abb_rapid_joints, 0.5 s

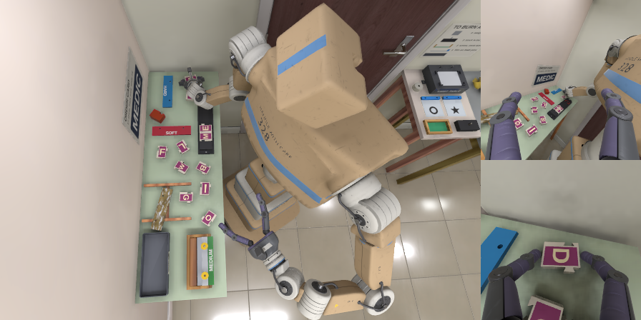R joints -10 6 32 62 46 -34 133, 67 -661 20, -23 -72 -66, -95 30 0, 64, tips 0 -41 146, 0 40 146. L joints 9 48 -13 126 -51 26 165, 279 99 437, 3 -100 -7, -91 -6 42, 126, tips 0 75 146, 0 -74 147. Torso joints 737. Base. Camera 386 163 1258, -23 -24 -95, -84 54 7
T_ROB_R: MoveAbsJ [-9.7,6.3,31.8,61.8,46.5,-33.8,133.3], vmax, fine, tool0;
T_ROB_R: g_MoveTo 64.3;
T_ROB_R: Set_thumb [0.0,-40.8,145.8];
T_ROB_R: Set_index [0.0,40.0,146.3];
T_ROB_L: MoveAbsJ [9.2,47.8,-13.1,126.5,-51.4,26.3,165.1], vmax, fine, tool0;
T_ROB_L: g_MoveTo 126.1;
T_ROB_L: Set_thumb [0.0,74.6,146.0];
T_ROB_L: Set_index [0.0,-74.1,146.5];
Set_torso [736.6];
Set_base [0.0,0.0,0.0];

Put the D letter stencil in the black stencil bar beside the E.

T_ROB_R: MoveAbsJ [-10.1,6.3,31.9,63.3,46.8,-34.7,132.4], vmax, fine, tool0;
T_ROB_R: g_MoveTo 40.6;
T_ROB_R: Set_thumb [0.0,-23.1,143.8];
T_ROB_R: Set_index [0.0,16.0,142.4];
Set_base [-0.1,-0.1,0.0];
